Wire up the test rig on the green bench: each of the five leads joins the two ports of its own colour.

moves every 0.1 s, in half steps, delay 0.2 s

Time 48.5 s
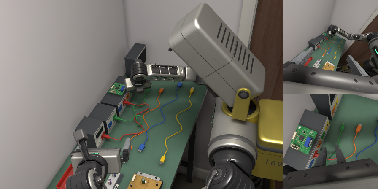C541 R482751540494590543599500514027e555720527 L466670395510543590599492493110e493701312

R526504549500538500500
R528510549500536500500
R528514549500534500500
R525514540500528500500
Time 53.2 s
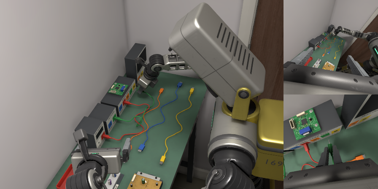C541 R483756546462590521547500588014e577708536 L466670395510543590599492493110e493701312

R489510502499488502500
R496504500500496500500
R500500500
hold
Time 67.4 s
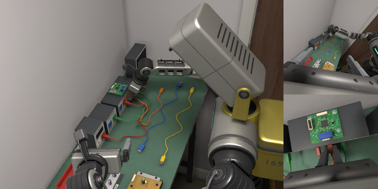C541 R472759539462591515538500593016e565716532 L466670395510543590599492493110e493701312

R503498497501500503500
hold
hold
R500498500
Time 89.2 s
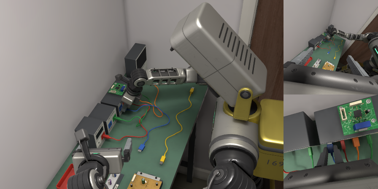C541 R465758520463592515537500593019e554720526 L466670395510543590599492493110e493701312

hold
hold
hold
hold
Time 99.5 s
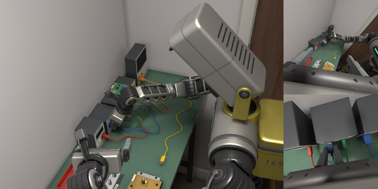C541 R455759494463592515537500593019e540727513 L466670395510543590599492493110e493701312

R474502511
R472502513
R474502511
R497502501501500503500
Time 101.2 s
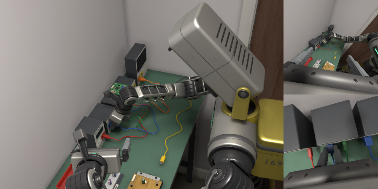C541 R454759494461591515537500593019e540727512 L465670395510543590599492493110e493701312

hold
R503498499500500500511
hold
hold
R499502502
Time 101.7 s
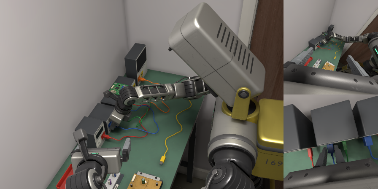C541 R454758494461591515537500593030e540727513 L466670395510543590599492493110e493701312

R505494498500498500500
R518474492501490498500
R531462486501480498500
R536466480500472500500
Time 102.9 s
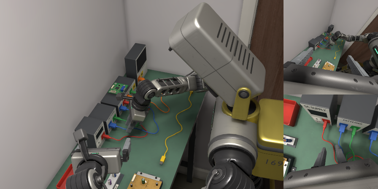C541 R473751480460591493483500599030e552725522 L466670395510543590599492493110e493701312

R543500465500464500500
R543500465501464498500
R542500465499462497500
R543500465499462497500
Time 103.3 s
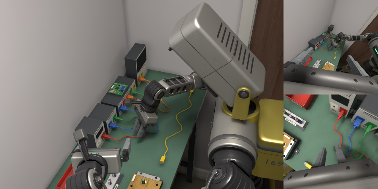C541 R483751473464592483457500590030e557723524 L466670395510543590599492493110e493701312

R545500466500464500500
R545500466500464500500
R545500466500464500503
R545502466501464498500
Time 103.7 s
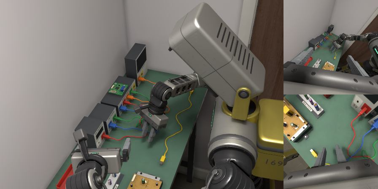C541 R492751465470592474434500575030e560722526 L466670395510543590599492493110e493701312

R545506468501464498500
R545510466500464500500
R545514468500466500500
R537514476501474498500
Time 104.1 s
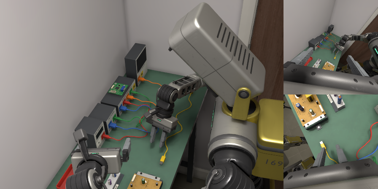C541 R502752458478592467416500554033e561722527 L466670395510543590599492493110e493701312

R524510483499482497500
R512506492
hold
hold
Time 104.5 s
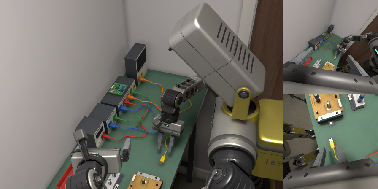C541 R508754454484592464409501542033e562722527 L466670395510543590599492493110e493701312

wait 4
R491528495499496502494
R484556492501494503493
R488562493
R493550495499498502500
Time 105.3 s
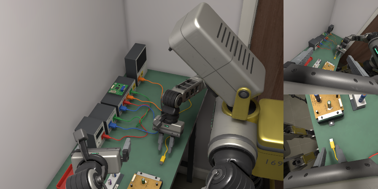C541 R507758453484592464408500540026e562724525 L466670395510543590599492493110e493701312

R497528497
R500508500
hold
hold
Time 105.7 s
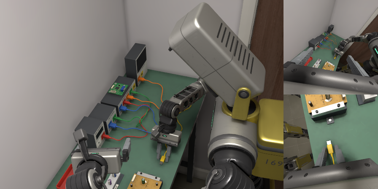C541 R505767452484592464408499539026e564726524 L466670395510543590599492493110e493701312

R500500500500500500474
hold
hold
hold
hold
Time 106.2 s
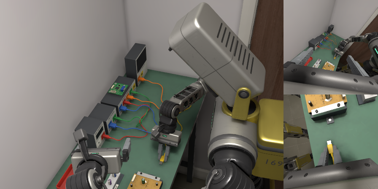C541 R505767452484592464408499539015e564725524 L466670395510543590599492493110e493701312

hold
R496470509500508500500
R494442521500516500500
R490434541500526500500
R488444560500534500500
R485462578500538500500
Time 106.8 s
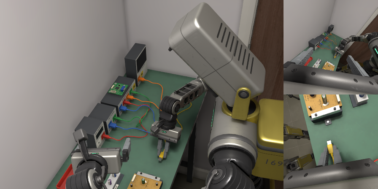C541 R504759456481592465411499546015e564722527 L466670395510543590599492493110e493701312

R483482588500538500500
R483494594500538500500
R484500597500538500500
R484500597500538500500
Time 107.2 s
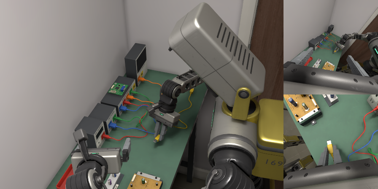C541 R501752473472592472428499569015e573711535 L466670395510543590599492493110e493701312

R484498597500538500500
R484498597499538502500
R484500597499536502500
R486500597502536501500
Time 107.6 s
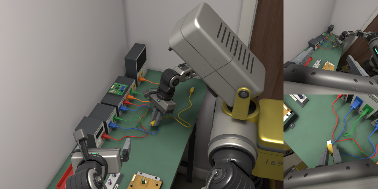C541 R498752494465592480451500587015e582698539 L466670395510543590599492493110e493701312

R485498599502538501500
R483496599500538500500
R486498597500538500500
R486498597500538500500
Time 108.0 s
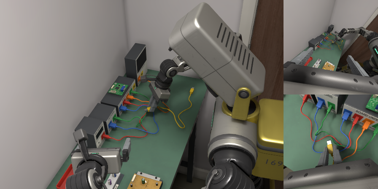C541 R494752515460591491477500597015e585689541 L466670395510543590599492493110e493701312

R486500597502538501500
R486498597502538501500
R487500596499538502500
R482510585499538502500
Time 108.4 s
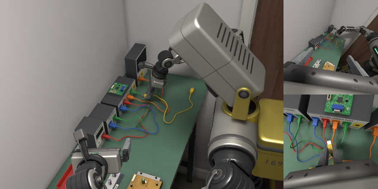C541 R491751537459591502505500600015e584689541 L466670395510543590599492493110e493701312

R479524571502536501500
R474534544502528501500
R472536521502518501500
R482522508500510500500
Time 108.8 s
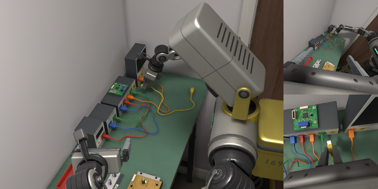C541 R487755554461591513532500595015e580698540 L466670395510543590599492493110e493701312

R493508502
hold
hold
hold
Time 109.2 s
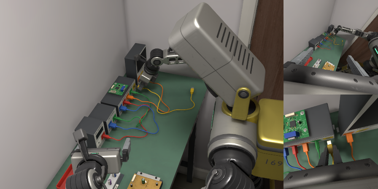C541 R484759556462591515538500593015e577702538 L466670395510543590599492493110e493701312

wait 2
R500500500501500498500
R495500502
R490502503501498498500
R490502505
R490500505
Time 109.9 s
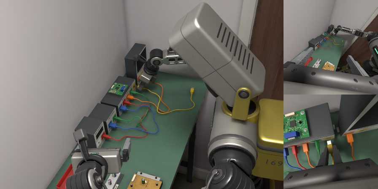C541 R483759556462591516538500593015e575703538 L466670395510543590599492493110e493701312

R490498505
R490500503
R488498504
R485498505
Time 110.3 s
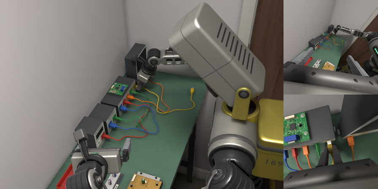C541 R482759557463592515537499593015e573705538 L466670395510543590599492493110e493701312

R483498506
R483498506
R479498509
R477498510
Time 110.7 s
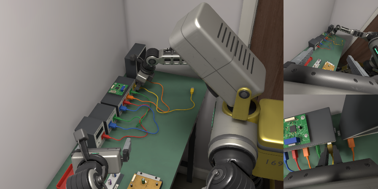C541 R480759557464592515537499593015e571706537 L466670395510543590599492493110e493701312

R475498510
R475498510
R470498512
R497504501500500500500
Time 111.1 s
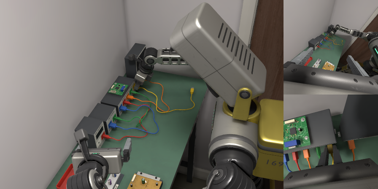C541 R479759557465593515537499593015e569707537 L466669395510543590599492493110e493701312

hold
hold
hold
R495504502
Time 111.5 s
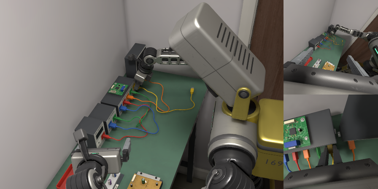C541 R479759557466593515537499593015e569707537 L466670395510543590599492493110e493701312

hold
R497504501
R502504501
R505504498
hold
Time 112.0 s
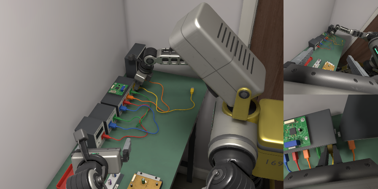C541 R479759557465593515537499593015e570706537 L466670395510543590599492493110e493701312

R505502498
hold
hold
R500500500500500500500
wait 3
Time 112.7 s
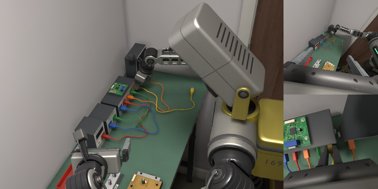C541 R479759557464592515537499593015e570706537 L466670395510543590599492493110e493701312

R502500501500500500511
hold
hold
hold
R501498498
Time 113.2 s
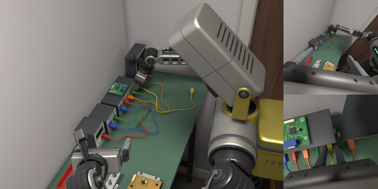C541 R480759558464592515537499593026e570706537 L466670395510543590599492493110e493701312

R513482494499506497500
R530464490499516497500
R542462491500526500500
R550474494502532501500
R555486496500534500500
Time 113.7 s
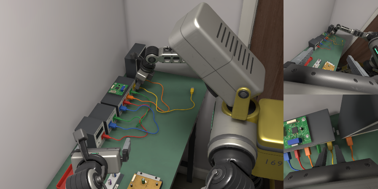C541 R484754556467593517545499590026e575702539 L466670395510543590599492493110e493701312

R558494499500536500503
R560498500500536500500
R561498498502536501500
R563498499502536501500
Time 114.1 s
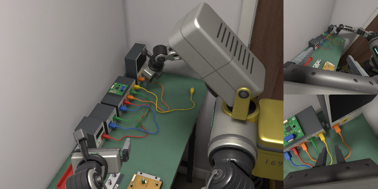C541 R496751555472592526566499575029e584691541 L466670395510543590599492493110e493701312

R563498499500536500500
R563498499500536500500
R563498499500538500500
R563498499500538500500
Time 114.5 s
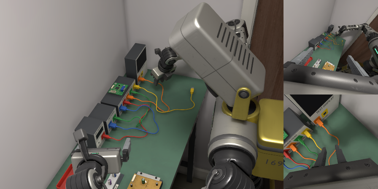C541 R510751555480592534584498555029e587669542 L466670395510543590599492493110e493701312

R563498497500536500503
R563498497500536500500
R563498497502536501500
R563500497503536499500
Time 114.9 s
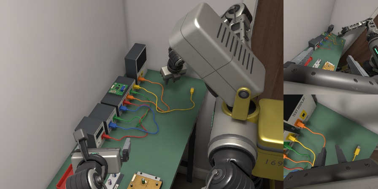C541 R523751554490592538595498530032e587656539 L466670395510543590599492493110e493701312

R563500497501538498500
R563506497500538500500
R564512495502534501500
R555514496502528501500
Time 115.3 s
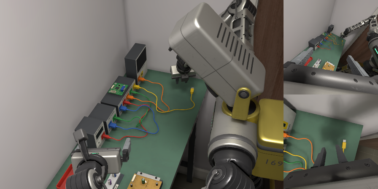C541 R537751553501591541600498502032e589650536 L466670395510543590599492493110e493701312

R540512496500522500500
R522508498501512498500
hold
hold
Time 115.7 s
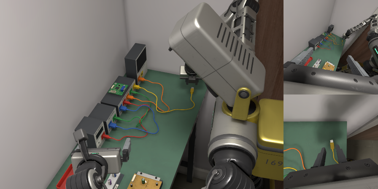C541 R548753553508591540599499483032e590648536 L466670395510543590599492493110e493701312

hold
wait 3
R499520502499502502497
R498538506499504502494
R498550506499506502500 L499500502
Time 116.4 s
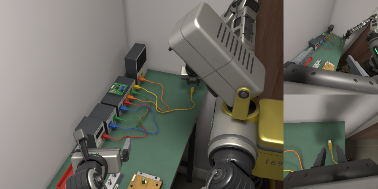C541 R548754553509591541598498482032e590650536 L466670395510543590599492493110e493701312

R496548505501506503500
R497540503
R499530502
R500516500
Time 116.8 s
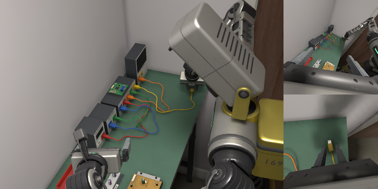C541 R547764554509591540598500478026e589660540 L465670395510543590599492493110e493701312

R500506500
hold
hold
R500498500500500500474
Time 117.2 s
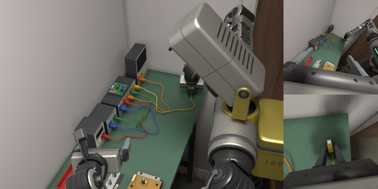C541 R547767554509591540598500478026e589662540 L465670395510543590599492493110e493701312

hold
hold
hold
hold
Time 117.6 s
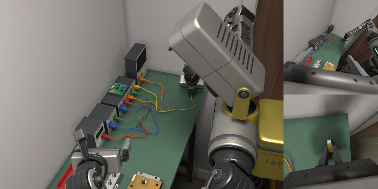C541 R547767554509591540598500478015e589662540 L465670395510543590599492493110e493701312

hold
R492476503500492500500
R484452507500482500500
R476444512500474500500
R468450516500466500500
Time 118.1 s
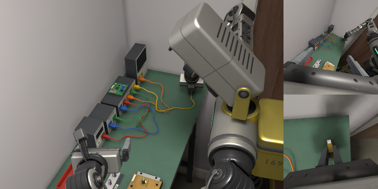C541 R546762555506591541599500485015e589657539 L465670395510543590599492493110e493701312

R462460520500462500500
R457472522499462502500e495474492
R451484526499464502500e490490498
R446494528500464500500
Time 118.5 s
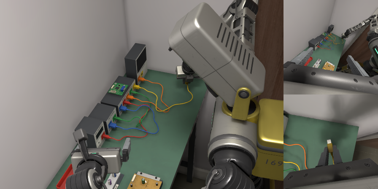C541 R538753559495591541599500511015e589649536 L466670395510543590599492493110e493701312

R444498530500464500500
R444498530502462501500
R444498528502462501500
R444500528500462500500
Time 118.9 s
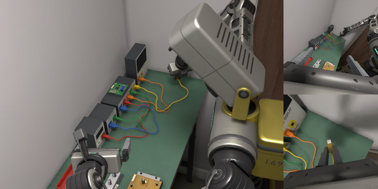C541 R526752565484591538592500538015e587652538 L465670395510543590599492493110e493701312

R444498528500462500500
R444498528500462500500
R444498528502462501500
R445500526502462501500
